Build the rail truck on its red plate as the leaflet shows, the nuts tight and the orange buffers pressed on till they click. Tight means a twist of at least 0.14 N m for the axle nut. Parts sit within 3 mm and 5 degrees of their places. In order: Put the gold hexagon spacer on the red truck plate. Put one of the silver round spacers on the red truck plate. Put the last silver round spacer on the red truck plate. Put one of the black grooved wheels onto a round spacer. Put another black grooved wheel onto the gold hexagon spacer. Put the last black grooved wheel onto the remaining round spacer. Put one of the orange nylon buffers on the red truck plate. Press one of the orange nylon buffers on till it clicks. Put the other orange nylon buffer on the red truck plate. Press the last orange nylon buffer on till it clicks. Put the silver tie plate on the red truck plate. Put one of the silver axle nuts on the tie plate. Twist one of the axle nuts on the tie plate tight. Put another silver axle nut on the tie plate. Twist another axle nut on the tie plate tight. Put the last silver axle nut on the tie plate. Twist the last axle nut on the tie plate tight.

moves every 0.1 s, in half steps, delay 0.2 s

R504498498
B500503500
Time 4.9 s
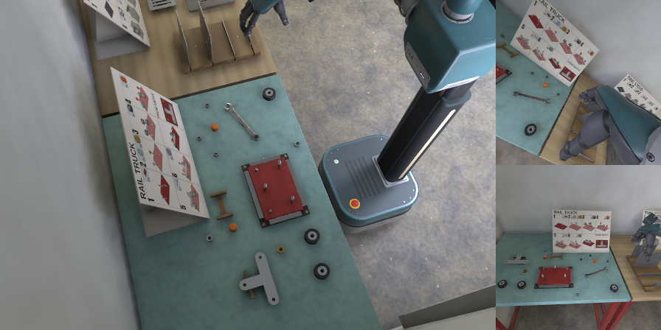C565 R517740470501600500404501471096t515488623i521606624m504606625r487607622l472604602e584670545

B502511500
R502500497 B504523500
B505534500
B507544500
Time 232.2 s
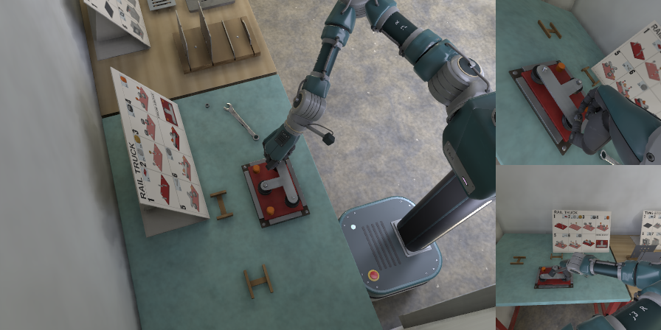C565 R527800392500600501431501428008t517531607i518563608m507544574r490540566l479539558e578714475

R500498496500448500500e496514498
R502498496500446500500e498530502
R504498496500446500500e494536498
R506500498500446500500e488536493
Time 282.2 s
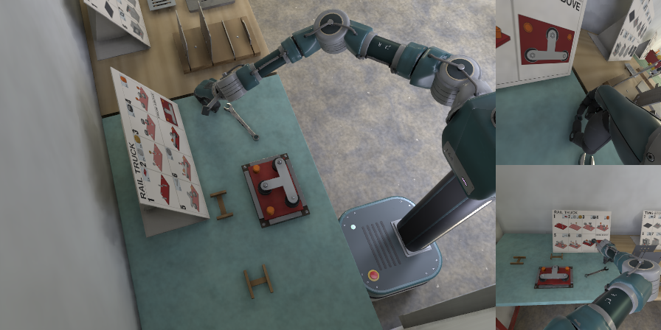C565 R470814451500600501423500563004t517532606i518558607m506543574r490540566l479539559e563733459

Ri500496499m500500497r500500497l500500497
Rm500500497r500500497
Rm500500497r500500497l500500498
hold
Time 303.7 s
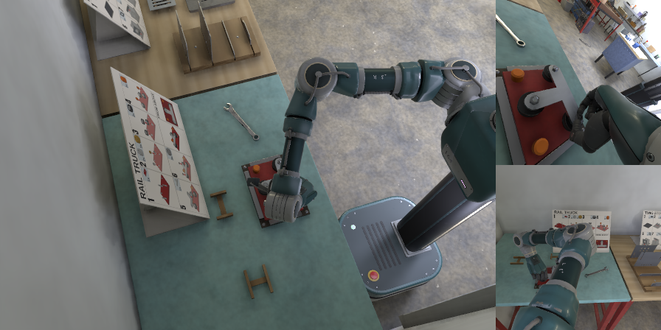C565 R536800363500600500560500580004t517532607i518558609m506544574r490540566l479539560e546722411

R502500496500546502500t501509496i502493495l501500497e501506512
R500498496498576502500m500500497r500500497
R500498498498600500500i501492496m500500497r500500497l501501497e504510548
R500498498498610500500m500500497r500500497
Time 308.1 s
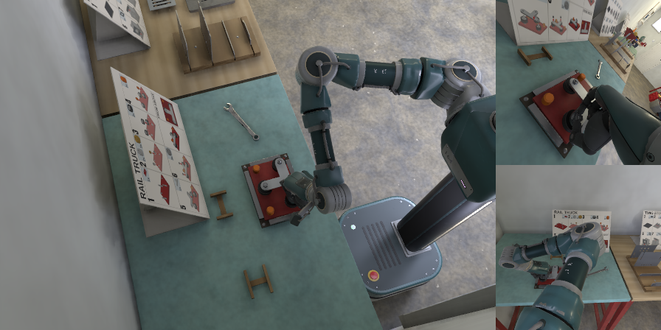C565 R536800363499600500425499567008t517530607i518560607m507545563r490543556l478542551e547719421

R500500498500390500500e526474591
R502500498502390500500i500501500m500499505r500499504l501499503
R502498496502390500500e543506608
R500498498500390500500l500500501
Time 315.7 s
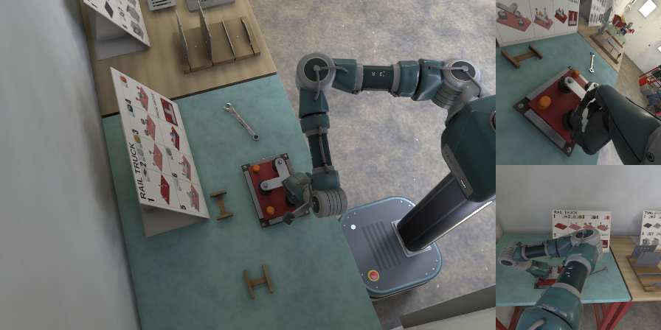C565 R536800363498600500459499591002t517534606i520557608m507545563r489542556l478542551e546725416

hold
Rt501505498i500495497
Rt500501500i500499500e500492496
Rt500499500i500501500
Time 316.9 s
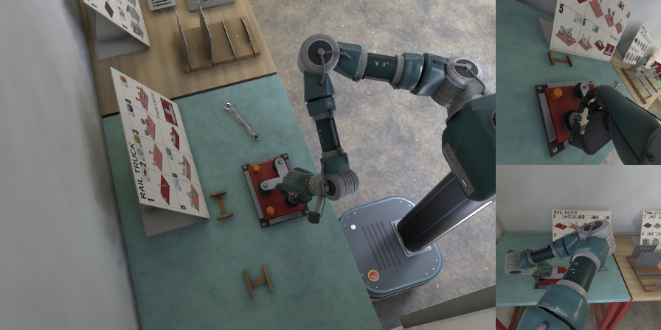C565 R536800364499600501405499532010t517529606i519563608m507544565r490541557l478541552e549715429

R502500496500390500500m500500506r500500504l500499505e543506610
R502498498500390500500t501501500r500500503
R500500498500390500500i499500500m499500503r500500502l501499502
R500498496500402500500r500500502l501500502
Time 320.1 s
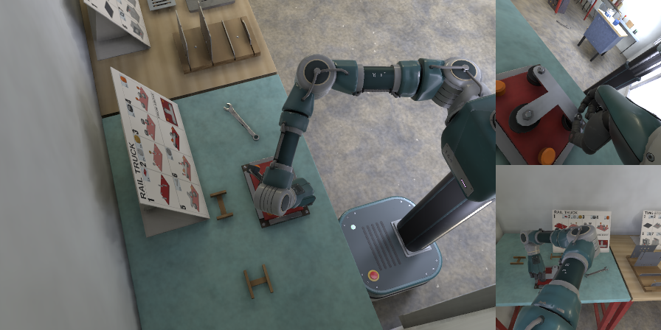C565 R537800362500600499566500575008t518531607i518563608m506544574r490540566l479539559e546722412

hold
hold
R502500500i500499500
R504500500500502500500t500505500i501495500
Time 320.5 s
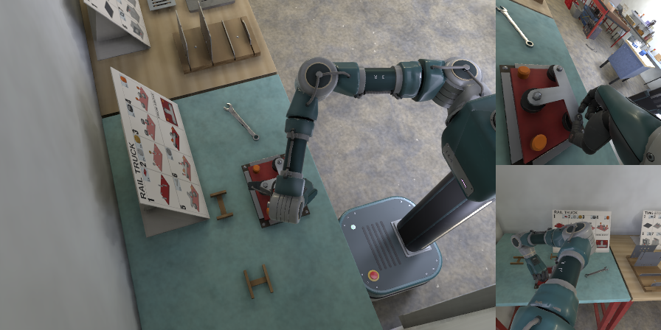C565 R536800363500600500552500585008t518531607i518563608m506544574r490540566l479539559e546721410

R504502500
R504502500500502500500i501495500
Rt500498500i501495500
R502500500500502500500t500499499i500498499
R502500500500506500500t500503497i500496497m500500499r500501499l500500499
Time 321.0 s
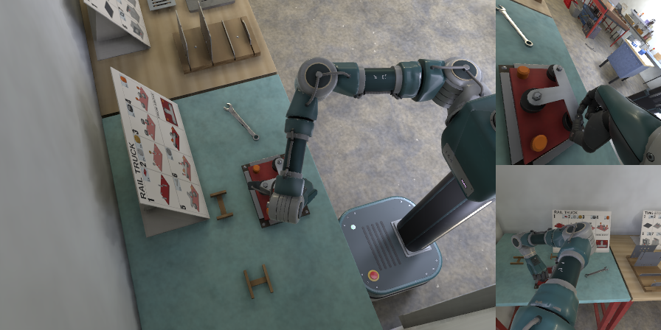C565 R536800363500600500553500585003t518534607i519559608m506544574r490540566l479539559e546721411

R502500498500524500500t501508496i501495496m501500497r500500497l500500497e498500500
R502500498500548500500t501509496i501493496l501500497
R502500498500574502500t501509496i502492496m500500497r500500497
R502498498500594502500i501492496m500500497r500500497l501501498e504516542
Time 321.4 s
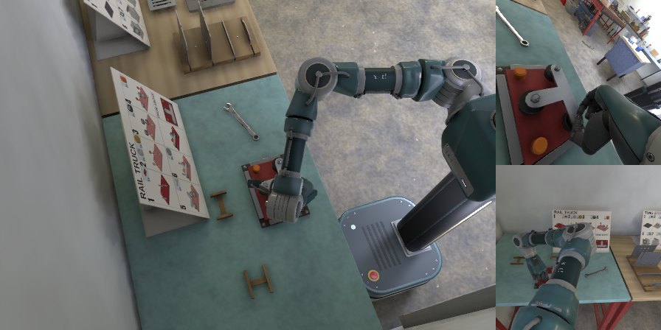C565 R537800363500600500563500577003t518533606i519558608m506544572r490540564l479539558e546722412

R500498498498604500500m500500497l500500498
R500498498498608500500m500500497r500500497l500500498e509512568
R500500498498608500500m500500497l500500498
R500500498498606502500m500500497r500501497l500501498e520504585
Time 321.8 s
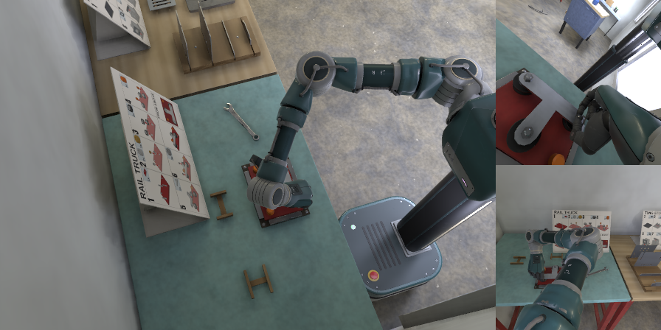C565 R536800362500600501598500519002t517534606i519557607m507544568r490540561l479539555e547725423

R498500498498606502500
R498500498498608502500m500500497r500501498l500501498e532492591
R498500500496608502500
R498500500496606504500e538478580
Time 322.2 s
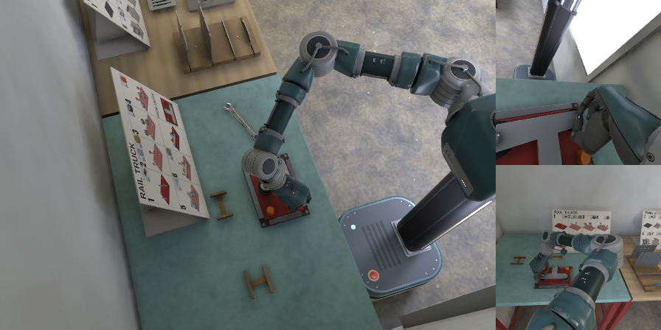C565 R536800362500600502588501452002t517534606i518557608m507544565r490541558l479540553e551726436

R498500500498596504500m500501499r499501499l500501499
R496500500498586502500
R496500502498576502500e517456523
R498500502500564504500r500502499
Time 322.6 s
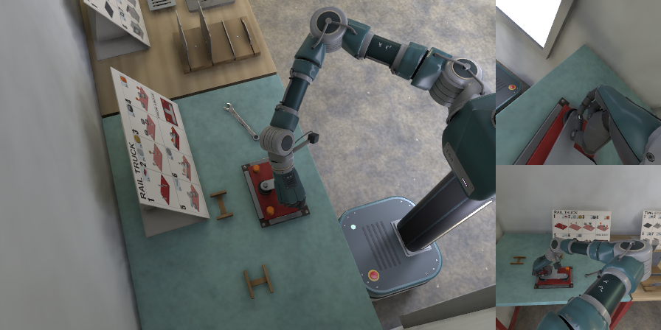C565 R536800362500600501523501403002t517534606i518557608m507545563r490541557l478541551e559720454

R498500502500552504500e506462504
R498500502500548502500
R498500502502550502500
R500500502502554502500
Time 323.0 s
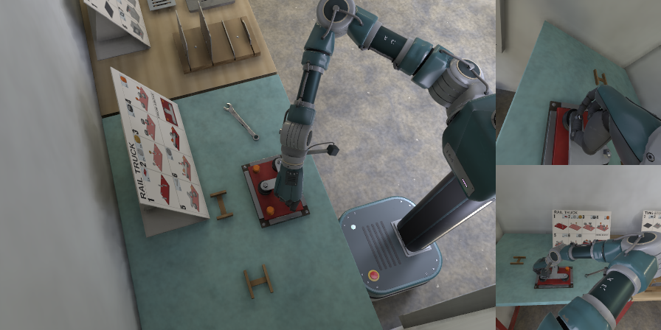C565 R536800362501600500479500402002t517534606i518557608m507545562r490543556l478542551e560712455

R500500502502560502500
R500500502502564502500
R500500504502578502500
R500500504502594502500
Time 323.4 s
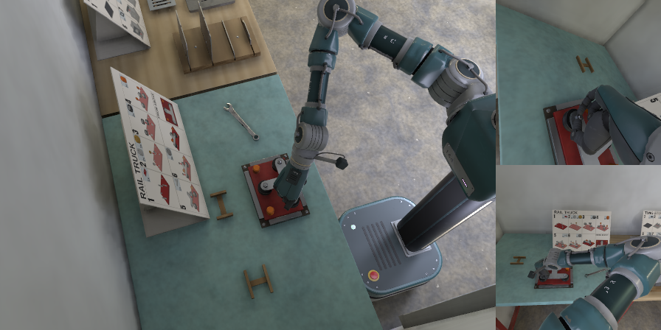C565 R536800363501600500442500419002t517534606i518557608m507545562r490543556l478542551e561719457

R500500504502604502500e465532444
R500500504502608502500
R502500504502608502500
R502500504502608500500e464530408
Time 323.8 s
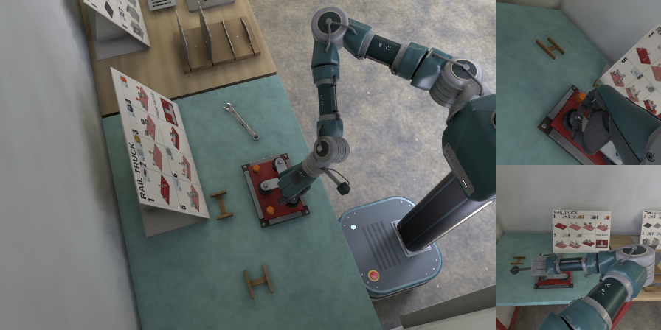C565 R536800363500600499403500474002t517534606i519557608m507545562r490543556l478542551e555727447

R504498502502590500500
R504498502504562500500
R504498502502544498500
R504498502502536498500e492502468
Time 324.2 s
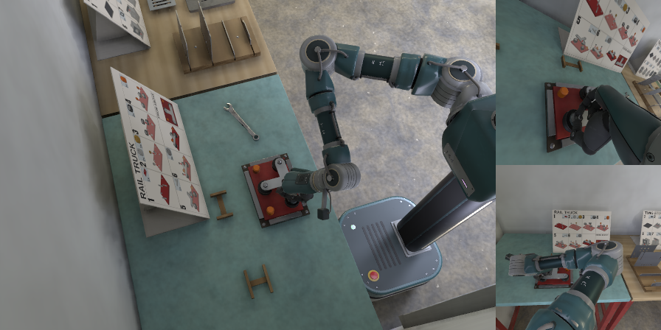C565 R536800363499600499409499542002t517534606i519557608m507545562r490543556l478542551e550733432

R504498502502536498500e490488468
R504498502502536498500e490482466
R504498502502536498500e491478470
R504498502502536498500e492480468
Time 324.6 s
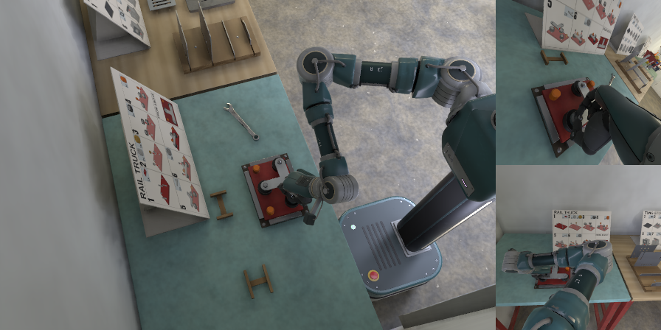C565 R536800363498600499424499565002t517534606i519557608m507545562r490543556l478542551e548732425

R504498502502536496500e493476474
R504498502500536496500e495478474
R504498502500536498500t503508497e497482474
R504498502502536498500e495478474
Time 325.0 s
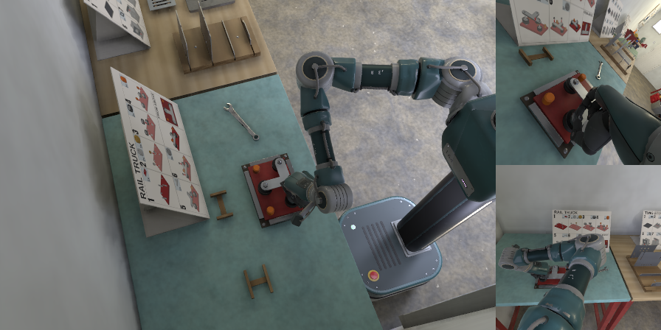C565 R536800363498600500444499583002t517534606i519557608m507545562r490543556l478542551e547728419

R504498502500528496500
hold
hold
R502498500500500500500
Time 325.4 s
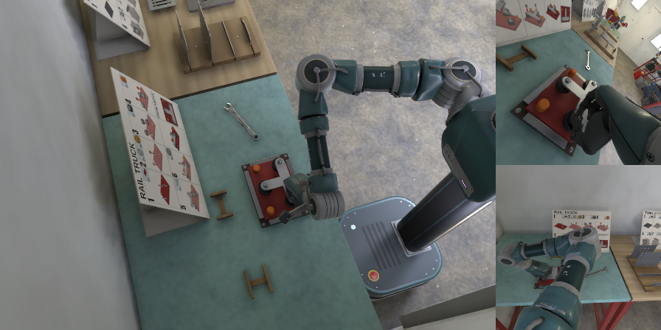C565 R536800363498600500463499593002t517534607i519556608m507545562r490543556l478542551e546725416

hold
hold
hold
R504498500t502506497i501494496
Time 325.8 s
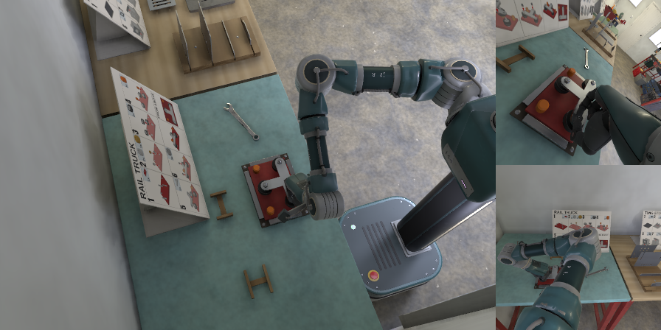C565 R536800363497600500463499593002t517534607i519556608m507545562r490543556l478542551e546725416

R504498500502500496500t501502499i500498498
R504498500502496494500t500499500i500501500e498478494
R504498502500482496500
R502500502500446498500t500498500i500502500e503468516
R500500502502410498500t500497500i499503500
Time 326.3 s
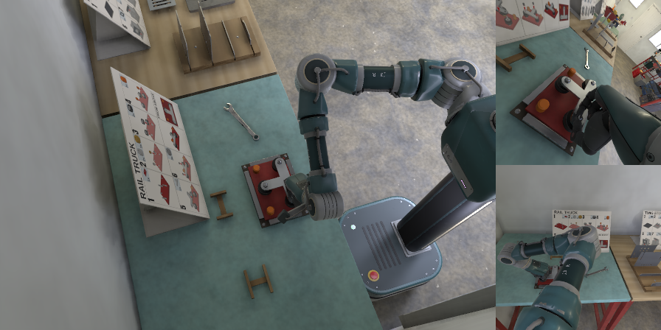C565 R536800363498600500458499591003t517533607i519557608m507545562r490543556l478542551e546722415

R500500502504392496500t500495501i499505500
R498500500504388496500i500505500
R500500498502388498500t500497500
R504500498502388500500i500501500e528476591
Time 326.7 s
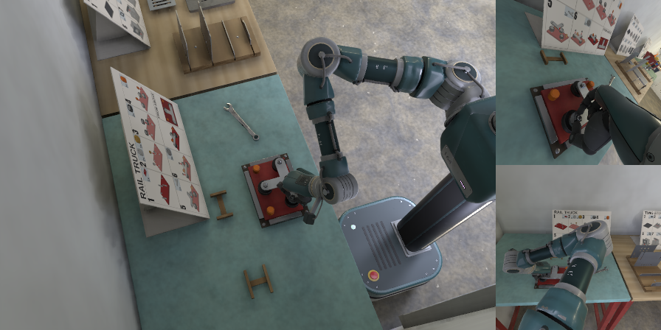C565 R535800364499600500409499542010t517528607i518561608m507545562r490543556l478542551e548716427

R506500498502388500500e537494606
R504500496500386500500t500502500i499500500m500499511r500497510l501497509e547510608
R502502498500386500500t500502499i500499499m500499512
R502500498500392500500t501505498i501496498m500499507r500498506l501499505e532466546
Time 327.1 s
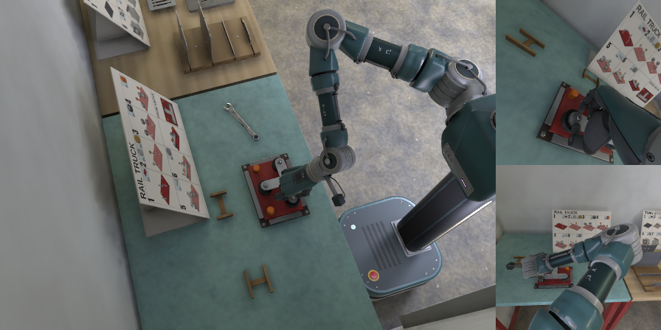C565 R535800363500600501404500473012t517527607i518562608m507545563r490543556l478542551e553714441

R502500496500420500500t501507497i501494497m500500498r500501498l500501498
R502498494498452500500t501506498i501496498m500500497r500500497l501500497
R504498496498466500500t500499502i499504502m500500502r500500502l500500502
R504496498500470500500i499506503m500499503r500500502l500500502
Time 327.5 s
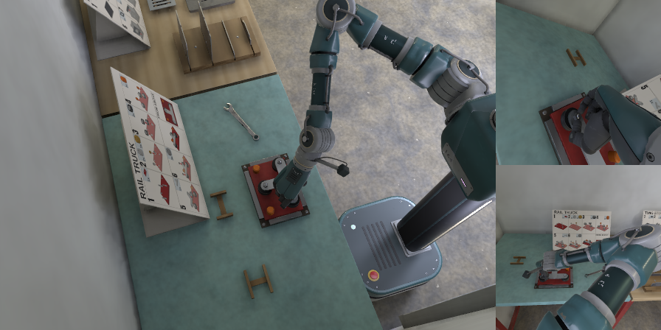C565 R535801363500600501443501418004t518533605i519559606m507544570r490541562l479540556e559708452

R504498498500472500500t500497502i499506503m500500503r500500502l500500502
R504500498500472500500m500500502r500500502l500500501e494462468
R502500500500472500500t500499500e497474478
R502500500502472500500t500500499l500500501e498492490
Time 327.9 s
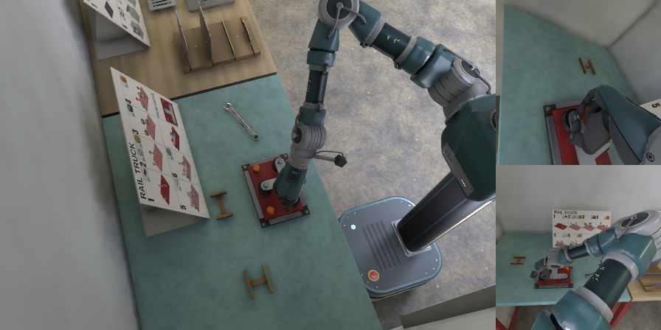C565 R535800363500600500459500409008t518531607i518564608m507543573r490541564l479539558e559701449

R502502498502472500500i499500500
R504502496500472500500
R506502496500472500500
R504500500500472500500e506568538
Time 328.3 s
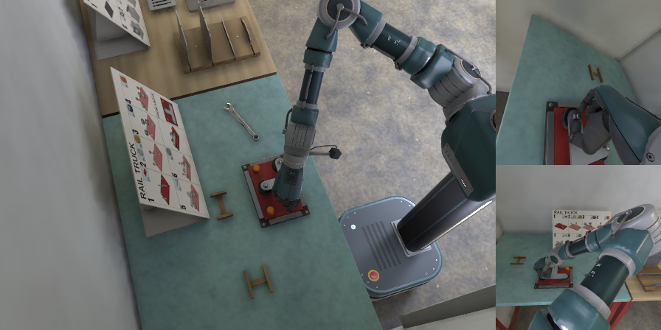C565 R535800363500600501479501402009t518530606i518564608m507543574r490540566l478539560e558699446

R504500498500470500500
R504500498500470500500i500499500e503552518
R504500498500472500500e500548510
R504500498502456500500e496560502
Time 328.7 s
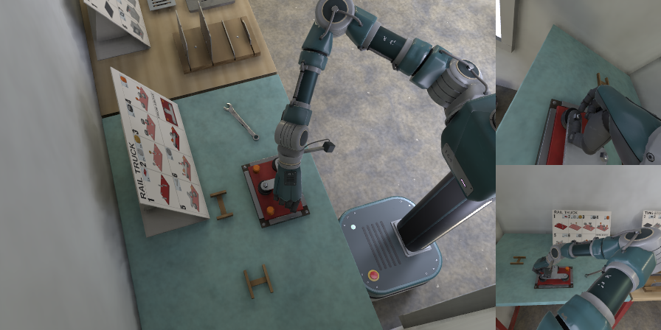C565 R535800362500600500503500400008t518530606i518564608m507543574r490540566l478539560e559713453

R504500498502426500500
R504500498500402500500
R504500496500392500500
R506500496502390500500e462518414
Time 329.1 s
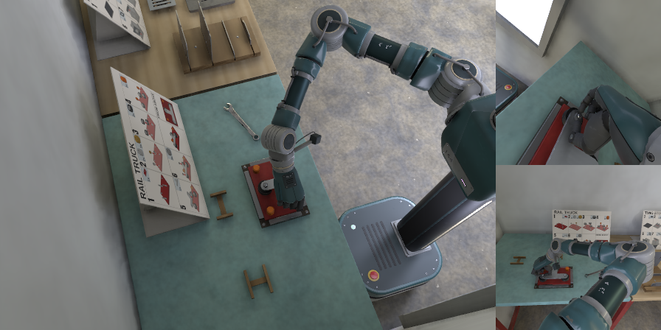C565 R535800363500600500550501413008t518530606i518563608m507543574r490540566l478539560e556724449

R506500496502390500500
R506500498502390502500e469502407
R506500500502390502500e476492409
R504500502504390502500e479480407
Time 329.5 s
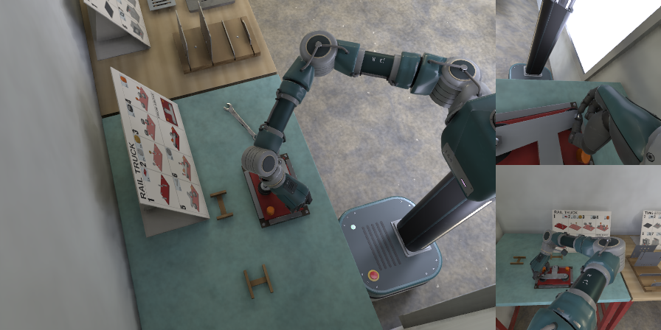C565 R536800362500600499597500476008t518530606i518563607m507543574r490540566l478539560e549727431

R502500502504390502500
R502500502504390502500e493482432
R502498502504390502500
R502498500502410502500
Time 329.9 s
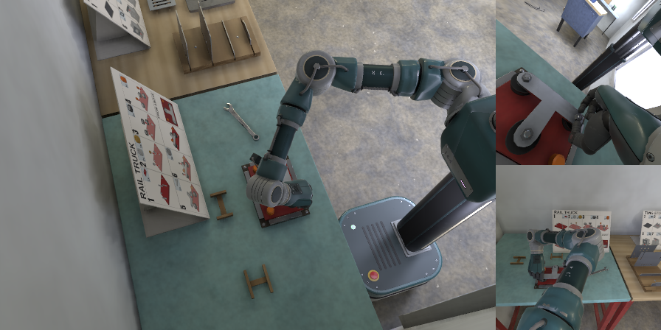C565 R537800362500600499584500554008t518530606i518563607m507543574r490540566l478539560e546724415

R502498500502452502500e499490478
R500500500
hold
hold
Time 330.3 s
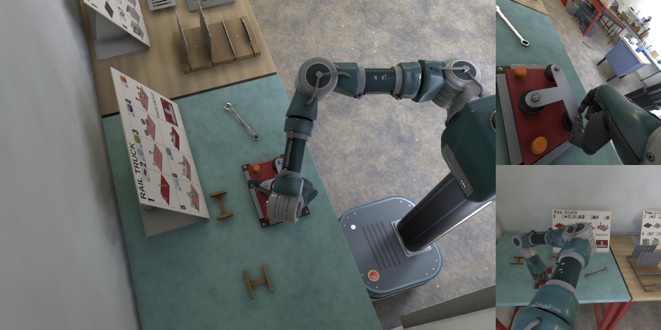C565 R537800363500600500555500583008t518530606i518563608m507543574r490540566l478539560e546721410

hold
Rt500502500i500498500
R504498498498502500500t500505500i501495500
hold
R504500500500502500500t500502500i501495500
Rt500499500i500499500
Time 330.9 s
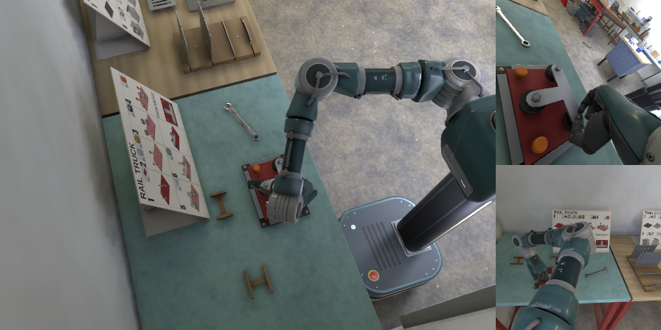C565 R537800363500600500556500583004t518533606i518560608m507543574r490540566l478539560e546721411

R502500498500506500500t500502498i500497498m500500499r500500499l500500499
R502500498500524500500t501506497i501495497m500500497r500500497l501500497
R502500498500548500500t501508496i501493496
R502500498500576502500m500500497r500500497l501501497e501510526
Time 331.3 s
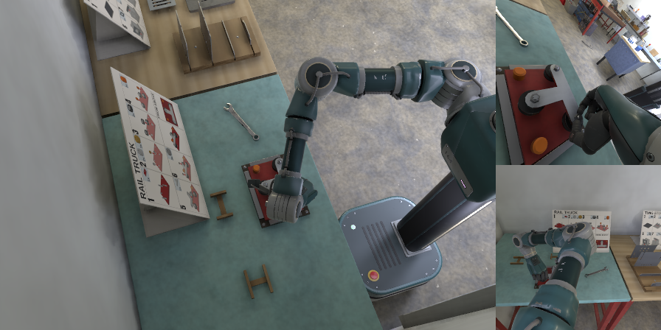C565 R537800363500600500560500580003t518533606i518559608m507543574r490540566l478539559e546722411

R500500498498598502500t501508497i502491496m500500497r500500497l501500498
R500500498498608500500i502491496m500500497l500500498e507510560
R500500498498610500500m500500497r500500497l500500498
R498500498498610500500m500500497l500500498
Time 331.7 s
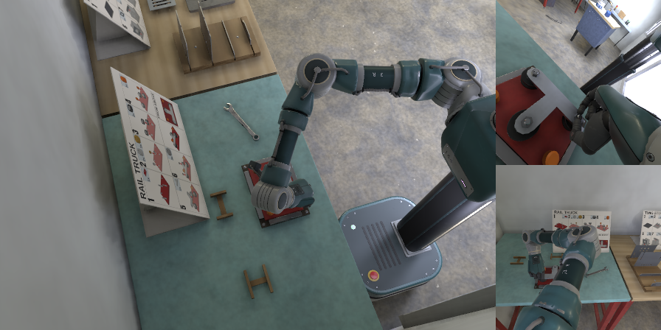C565 R537800362499600500594501533002t518534606i519558608m507543570r490540562l479540555e547724420

R504500500500472500500e497500480
Rm500500497r500501497l500501498
R503500490
hold
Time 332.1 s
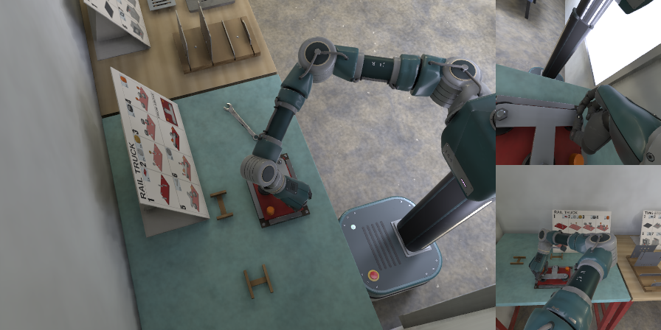C565 R536800363500600500599500512002t519533606i519557608m507543566r490540559l479540553e547725421

Rt499508496m500501498r500501499l500501499
hold
R502500498500500500500
R502500498500508500500m500501499r499501499
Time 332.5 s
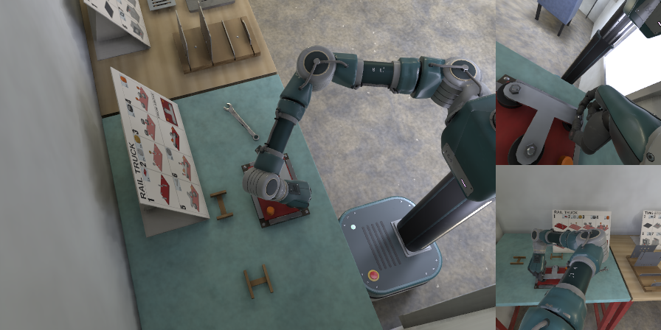C565 R536800362500600500599500515002t519534606i519557608m507544563r490542557l478541551e547725421

R502500496500528500500
R502500496500550502500e506500532
R500500496500572502500
R500502496498586502500
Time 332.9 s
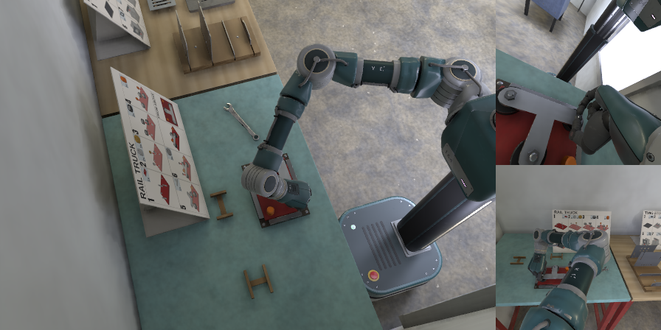C565 R536800362500600501600500495003t519534606i519558608m507545562r490542556l478541551e548725425

R500502498498594500500e524500579
R500500498498596500500
R498500498500596500500e532486577
R498502498500594502500
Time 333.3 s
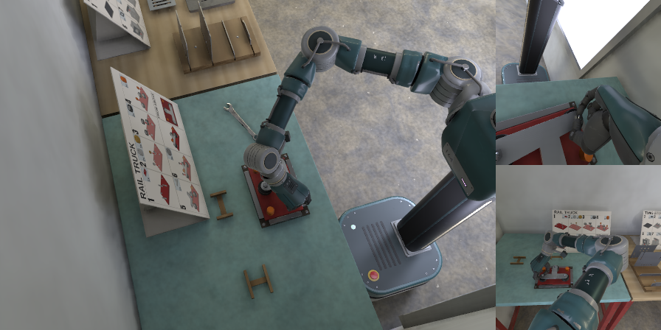C565 R536800362500600501575500434003t519534606i519557608m507545562r490542556l478541551e552725441

R498502500498594502500
R498500500498588502500e528464547
R500500500498572500500
R500500500500556502500
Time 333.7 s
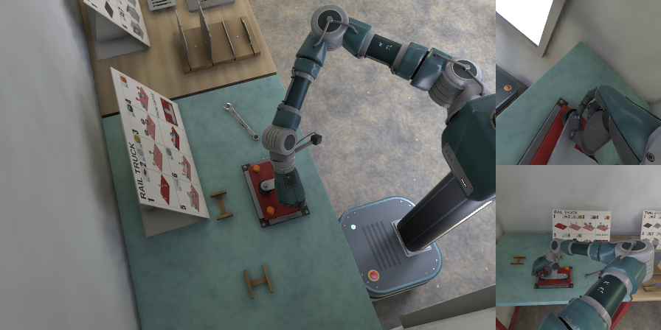C565 R536800362500600500517500401003t519534606i519557608m507545562r490542556l478541551e559719453

R500500500500548502500
R500502500500544500500e502468498
R502502500500546500500e504502508
R502502500502546500500e509538522
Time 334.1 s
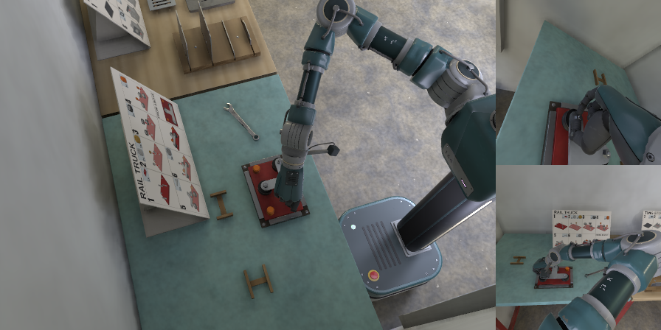C565 R536800362500600500479500402003t519534606i519557608m507545562r490542556l478541551e560711454

R502502500500548500500e513562527
R500500502500544500500e513560523
R500500500500528500500
hold
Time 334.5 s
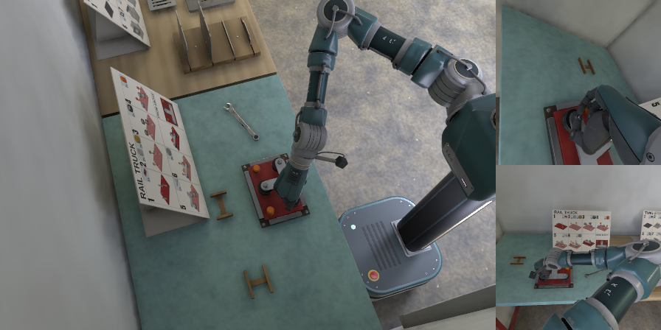C565 R536800362500600500449500414003t518534606i519558608m507545562r490542556l478541551e562720459

hold
hold
R500502500502500500500t501513493i502488492m500500501
R500502500502502500500t502518490i503483489
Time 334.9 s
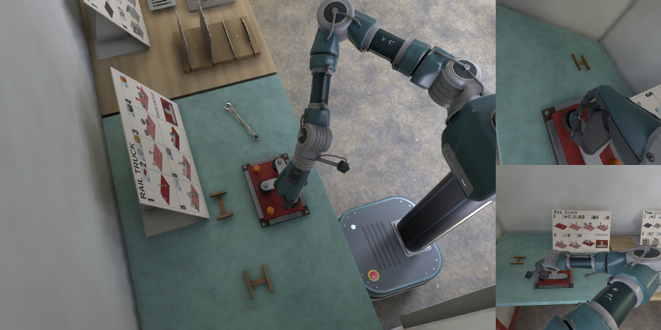C565 R536800362500600499445499417003t518534606i519557608m507545562r490542556l478541551e563722459

hold
R500502500502506500500t502520489i504482488
R500502502502522500500
R500502502502540500500
